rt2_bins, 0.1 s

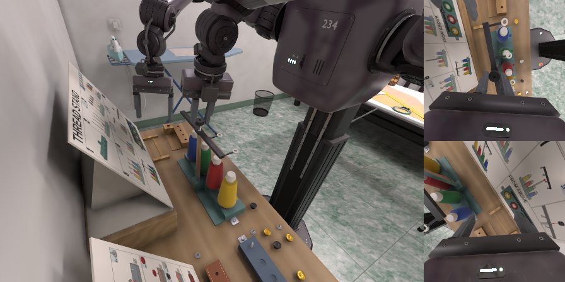R 503 -216 203, 13 23 -97, 87 -49 0, 89. L 429 -39 269, 6 -14 -99, -96 26 -9, 25. Base. Camera 640 365 539, -42 -68 -60, -87 48 7

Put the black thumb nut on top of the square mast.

0 128 128 128 128 128 128 49 128 128 126 128 128 128 255 128 128 128
